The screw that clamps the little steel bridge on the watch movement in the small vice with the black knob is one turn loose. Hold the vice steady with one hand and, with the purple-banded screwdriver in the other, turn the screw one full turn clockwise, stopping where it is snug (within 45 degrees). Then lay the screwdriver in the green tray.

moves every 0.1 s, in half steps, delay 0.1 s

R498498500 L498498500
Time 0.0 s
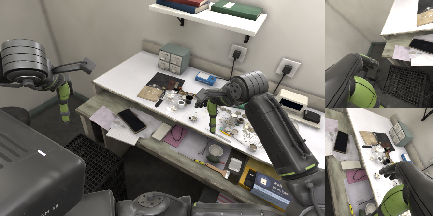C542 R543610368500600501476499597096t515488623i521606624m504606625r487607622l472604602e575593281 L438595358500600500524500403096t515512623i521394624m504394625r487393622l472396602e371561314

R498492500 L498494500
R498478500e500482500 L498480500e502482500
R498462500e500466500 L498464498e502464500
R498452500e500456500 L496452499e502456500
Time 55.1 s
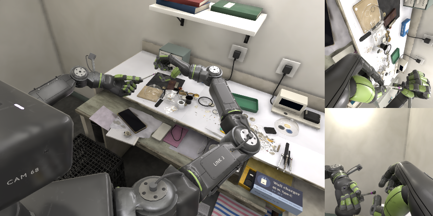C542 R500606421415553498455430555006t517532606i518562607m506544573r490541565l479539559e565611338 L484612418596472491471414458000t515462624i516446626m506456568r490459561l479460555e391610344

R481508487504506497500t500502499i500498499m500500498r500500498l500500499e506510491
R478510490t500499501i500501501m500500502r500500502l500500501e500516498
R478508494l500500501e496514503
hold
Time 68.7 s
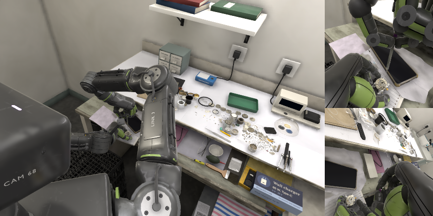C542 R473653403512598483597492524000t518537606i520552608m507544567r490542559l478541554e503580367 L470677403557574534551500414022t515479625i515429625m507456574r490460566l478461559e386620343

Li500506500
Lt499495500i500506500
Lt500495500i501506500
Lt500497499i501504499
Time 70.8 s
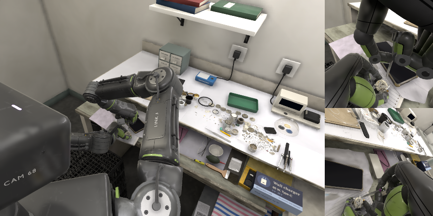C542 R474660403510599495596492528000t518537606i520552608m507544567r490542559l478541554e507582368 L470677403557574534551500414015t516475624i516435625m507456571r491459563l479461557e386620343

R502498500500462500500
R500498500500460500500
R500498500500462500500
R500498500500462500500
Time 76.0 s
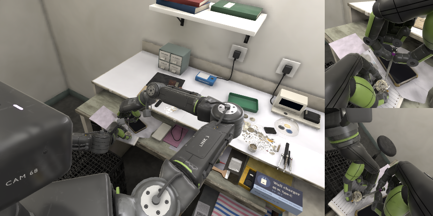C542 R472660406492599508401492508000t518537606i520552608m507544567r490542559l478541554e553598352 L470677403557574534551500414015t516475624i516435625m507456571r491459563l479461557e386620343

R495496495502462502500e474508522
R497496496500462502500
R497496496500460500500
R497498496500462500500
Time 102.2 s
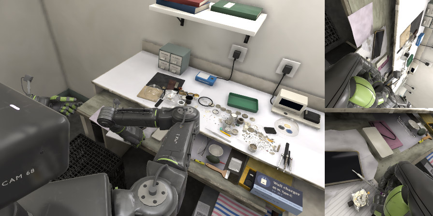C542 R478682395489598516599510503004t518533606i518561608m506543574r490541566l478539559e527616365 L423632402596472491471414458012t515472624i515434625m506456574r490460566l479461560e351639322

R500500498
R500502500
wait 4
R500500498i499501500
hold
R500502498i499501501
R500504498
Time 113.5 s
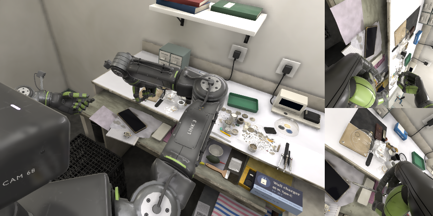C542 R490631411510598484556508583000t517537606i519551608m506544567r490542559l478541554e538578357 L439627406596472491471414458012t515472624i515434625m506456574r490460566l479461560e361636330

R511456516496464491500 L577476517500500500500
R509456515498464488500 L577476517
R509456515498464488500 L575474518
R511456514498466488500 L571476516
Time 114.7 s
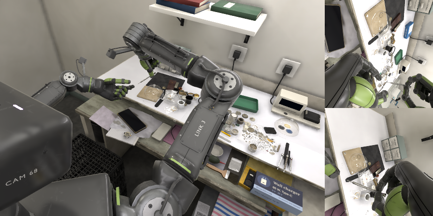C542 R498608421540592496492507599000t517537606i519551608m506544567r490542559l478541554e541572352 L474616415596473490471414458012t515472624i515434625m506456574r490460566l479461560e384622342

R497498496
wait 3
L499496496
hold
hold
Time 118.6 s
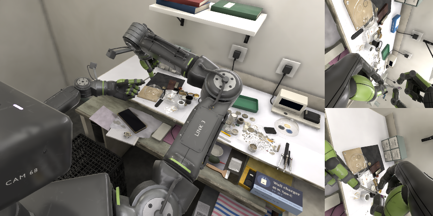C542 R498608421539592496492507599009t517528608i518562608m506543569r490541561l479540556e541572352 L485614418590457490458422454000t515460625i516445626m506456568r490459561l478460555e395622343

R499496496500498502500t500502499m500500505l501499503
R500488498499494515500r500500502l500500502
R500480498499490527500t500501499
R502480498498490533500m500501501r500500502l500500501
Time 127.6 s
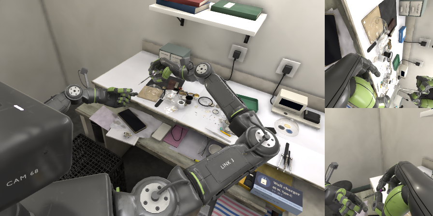C542 R495609419423564496466464587000t518538606i519552608m507545563r490542556l478542551e569602332 L477628414597478490477425438028t515483624i515424625m507456575r491460566l479461560e381629339

R487498484506470489500e480490531 L493524485522490526500
R484498483505466487500 L493526485522492528500
R486500480505466487500 L493526485522492528500
R485498478506466489500 L493524485522490526500
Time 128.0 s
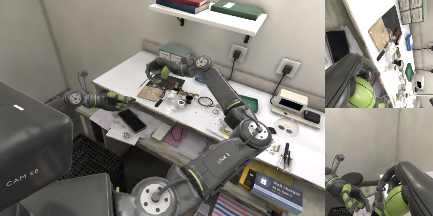C542 R492609416432571481443466575000t518538606i519552608m507545563r490542556l478542551e565601339 L475634412600500495496434425028t515483624i515424625m507456575r491460566l479461560e374624339

R483498477509468486500 L495526483522490526500
R480500473511470485500 L495526483522492528500
R480500471513470485500 L495524483522492528500
R480500469515470483500 L495524483520492529500e498484502
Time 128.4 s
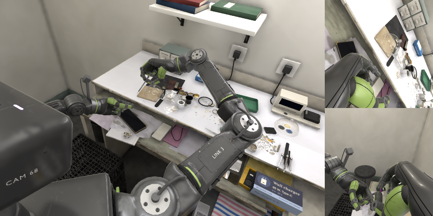C542 R489610410446579473424468557000t518538606i519552608m507545563r490542556l478542551e560600344 L474641409598520503514449415028t515483624i515424625m507456575r491460566l479461560e370617340

R477500468515472483500 L495526483518492529500e502496502
R477500466515472485500 L495526485516490531500e509502502
R476502464517472484500 L497526484516490531500e513504504
R476502464519474484500 L497524484516490531500
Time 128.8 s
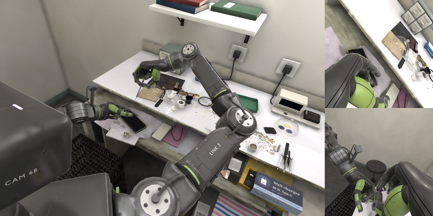C542 R485611404462588473411472536000t518538606i519552608m507545563r490542556l478542551e558597347 L473648407590541514529465411028t515483624i515424625m507456575r491460566l479461560e371617340

R476504462520474486500 L497526484516490531500
R476502460522474487500 L497526484516492529500
R475502458524474487500 L497528484516492531500
R476502460524476489500 L499528484516490531500
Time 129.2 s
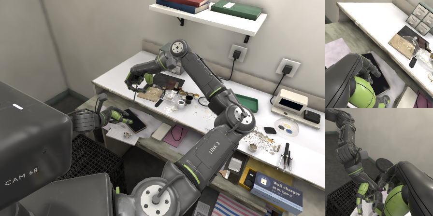C542 R481613396476595482403479513000t518538606i519552608m507545563r490542556l478542551e557596347 L472655404577558526541485410028t515483624i515424625m507456575r491460566l479461560e374618341

R476504460522476489500e500488498 L499528484514490530500e535498509
R478504460522476489500 L499528484514492528500e535496509
R480508461522478489500 L498530488513492526500e530500506
R481514467519482492500 L498532490510494520500e527520501
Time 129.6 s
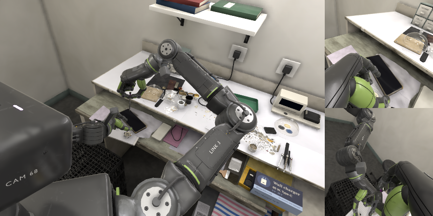C542 R477614390485599494401485495000t518538606i519552608m507545563r490542556l478542551e557594347 L471661402564568536547502412028t515483624i515424625m507456575r491460566l479461560e379618342

R485522476513488495500 L496536493507496515500e519540494
R489530486507492496500 L497542495504498507500e512552489
R494538491504496497500 L499532496e508542490
R497544495 L500514498
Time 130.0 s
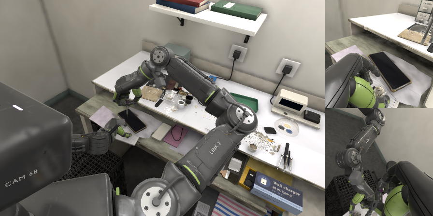C542 R474620386490599501402490485000t518538606i519552608m507545563r490542556l478542551e557595347 L470670401556572540549510414028t515483624i515424625m507456575r491460566l479461560e383625341

R499532496 L500500498502500500500
hold
R499500496
hold
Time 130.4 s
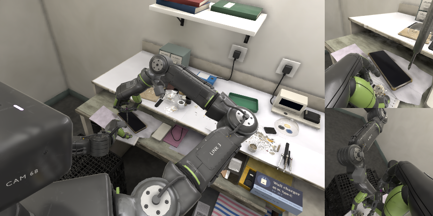C542 R474626385490599502402490485000t518538606i519552608m507545563r490542556l478542551e558597346 L471671401556572541549511414028t515483624i515424625m507456575r491460566l479461560e383628340

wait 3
L498496500
hold
hold
R496500503500498500500 L498498498
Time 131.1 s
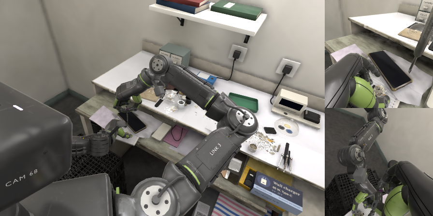C542 R474626385490599501402490485000t518538606i519552608m507545563r490542556l478542551e559597346 L471671402556572541549511414028t515483624i515424625m507456575r491460566l479461560e383628340

R495516525500486500500 L494502501
R492532551500474502500 L493506504
R490540563500470502500 L493510504
R490540561502472500500 L496512499
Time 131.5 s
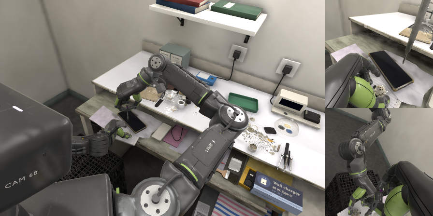C542 R474631393489599500404489473000t518538606i519552608m507545563r490542556l478542551e554599350 L470672402556572541549511414028t515483624i515424625m507456575r491460566l479461560e383628340

R492544551502476500500 L499510496
R493548538502480500500e455516529 L501510496
R495552525502488500500e467516521 L499510496500500500500
R496554513502494500500e484518509 L500510498
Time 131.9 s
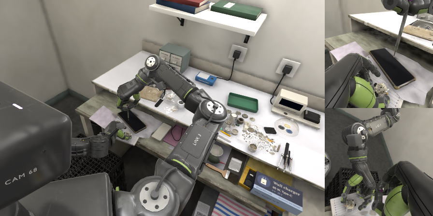C542 R472643404489599499411490456000t518538606i519552608m507545563r490542556l478542551e542604360 L470675402556572541549511414028t515483624i515424625m507456575r491460566l479461560e383630339

R499554504 L500508498
R500550500 L500504498
R498544498500500500500 L497504496
R498536498
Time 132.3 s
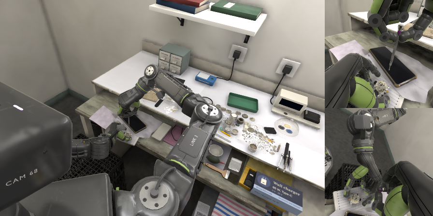C542 R472653405489599499411490455000t518538606i519552608m507545563r490542556l478542551e541607360 L470677402556572541549511414028t515483624i515424625m507456575r491460566l479461560e383631339

R498518498 L498502498
hold
R499498496 L500500498
hold
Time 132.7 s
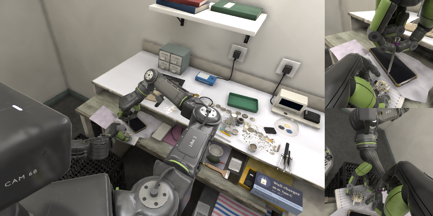C542 R472657405489599499411490455000t518538606i519552608m507545563r490542556l478542551e541610360 L470677402556572541549510414028t516483624i515424625m507456575r491460566l479461560e383631339

hold
Lt498500501
hold
hold
L500502498
L500504498
L500506498t497501500
hold
Lt496502499
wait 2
Lt495502500
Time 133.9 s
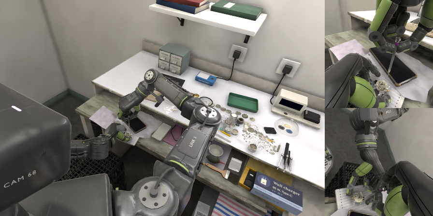C542 R472657405489599499411490455000t518538606i519552608m507545563r490542556l478542551e541610360 L470677402557572541549510414027t516482624i515424625m507456575r491460566l479461560e383632339

hold
hold
hold
Lt494502500
hold
hold
hold
Lt493503500
hold
hold
hold
hold
Lt493503500
hold
Lt492503500
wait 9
Lt492503500
hold
hold
L497502496t492504500
L497500496t496497500i500505500
Lt499495500
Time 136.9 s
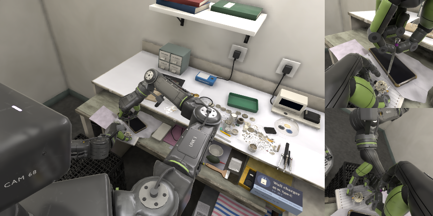C542 R472657405489599499411490455000t518538606i519552608m507545563r490542556l478542551e541610360 L470677402557572541549510414027t515482625i515424625m507456575r491460566l479461560e383631339

Lt500494499i500505500
Lt500494499i500505500
Lt500495499
Lt499496500i500505500
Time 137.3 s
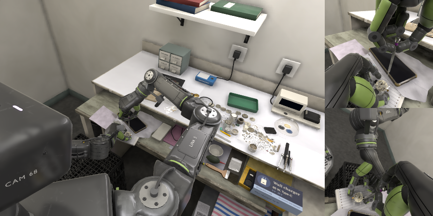C542 R472657405489599499411490455000t518538606i519552608m507545563r490542556l478542551e541610360 L470677402556572541549510414018t516477624i515431625m507456575r491460566l479461560e383631339

Li500505500
Lt499497500i500505500
Lt499499500i500502500
Lt499498499i500502499m500500498r500500499l500500499
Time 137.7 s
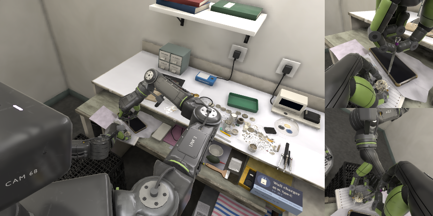C542 R472657405489599499411490455000t518538606i519552608m507545563r490542556l478542551e541610360 L470677402556572541549511414014t516474625i515434626m507456575r491460566l479461560e383631339

Lt499496499i500504499m500500497r499500498l500500498
Lr500500497l500500498
Lm500501498r500499498l500500498
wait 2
R495506497500504500500
R493514497500508500500
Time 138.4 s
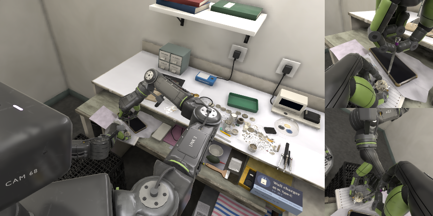C542 R472657405489599499411490455000t518538606i519552608m507545563r490542556l478542551e541610360 L470677402556572541549511414013t516474624i515435626m507457571r490459563l479461557e383631339

R496514499500510500500
R498512498500510500500
R498508498502508500500
R498506498502506500500
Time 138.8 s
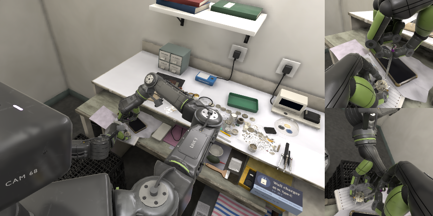C542 R472661405489599499408490462000t518538606i519552608m507545563r490542556l478542551e542611359 L470677402556572541549511414013t516474624i515435626m507457571r490459563l479461557e383631339

R500504498500506500500
R499502496
hold
hold
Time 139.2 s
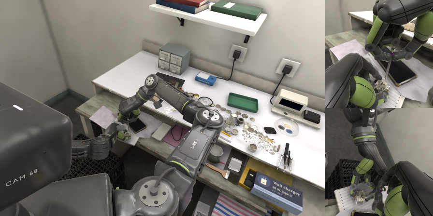C542 R472662405489599500407490464000t518538606i519552608m507545563r490542556l478542551e543612358 L470677402556572541549511414013t516474624i515435626m507457571r490459563l479461557e383631339

hold
R500498498
R500500498500502500500
R499502496
R499500496500502500500
hold
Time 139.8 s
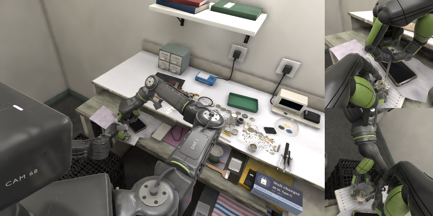C542 R472663405489599500407490466000t518538606i519552608m507545563r490542556l478542551e543612358 L470677402556572541549511414013t516474624i515435626m507457571r490459563l479461557e383631339

hold
R500498498500502500500
hold
hold
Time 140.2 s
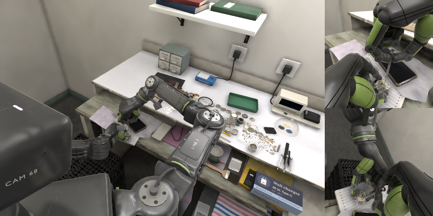C542 R472663405489599500406489467000t518538606i519552608m507545563r490542556l478542551e544612358 L470677402556572541549511414013t516474624i515435626m507457571r490459563l479461557e383631339

hold
hold
R499498496
hold
R500500498
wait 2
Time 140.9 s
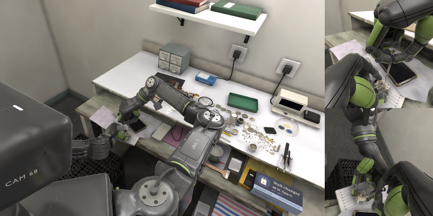C542 R472663405489599500406489467000t518538606i519552608m507545563r490542556l478542551e544612358 L470677402556572541549511414013t516474624i515435626m507457571r490459563l479461557e383631339

hold
R499498496502502500500
R499498496502504500500
R500498498500506498500
R498498498500508498500
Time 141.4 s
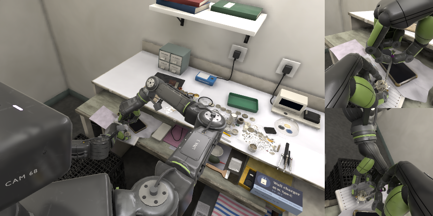C542 R472663405489599501406490468000t518538606i519552608m507545563r490542556l478542551e545612357 L470677402556572541549511414013t516474624i515435626m507457571r490459563l479461557e383631339

R498498498500508500500
R500498498500508500500e505496497
R500498498500508500500e505496497
R499498496500508500500e505498497
